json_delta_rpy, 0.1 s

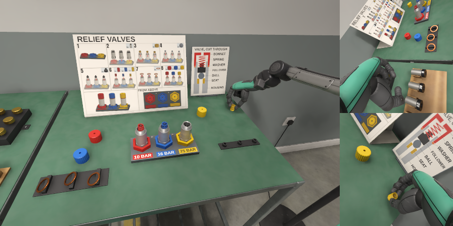R 570 -524 30, 0 0 -100, 95 32 0, 10, tips 15 35 124, 23 60 125, 6 60 126, -10 40 62, -21 39 56. L 522 361 152, 0 0 -100, -51 86 0, 13, tips 17 -27 107, 17 -67 108, 6 -43 74, -10 -41 66, -22 -40 59. Base. Head -22 31. Camera 151 -34 432, 71 -32 -63, -37 -93 6

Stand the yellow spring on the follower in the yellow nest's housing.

{"right": {"position": {"x": -4.7, "y": 14.5, "z": 9.8}, "rotation": {"roll": 0.0, "pitch": 0.0, "yaw": -1.8}, "grip": 0.00, "ring": {"ring_x": 0.1, "ring_y": -0.1, "ring_z": -1.3}}}
